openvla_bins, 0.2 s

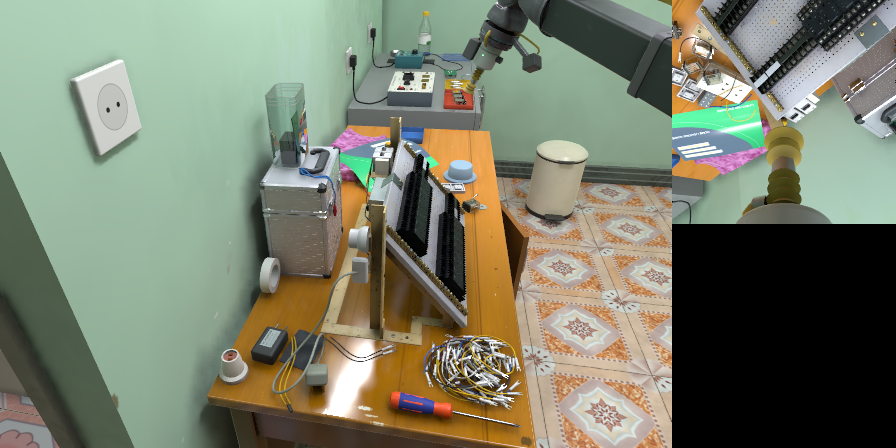R 259 -259 926, -31 73 61, -67 29 -69, 40. Camera 1415, -4 -84 -54

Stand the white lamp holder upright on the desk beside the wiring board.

107 138 117 134 109 106 255
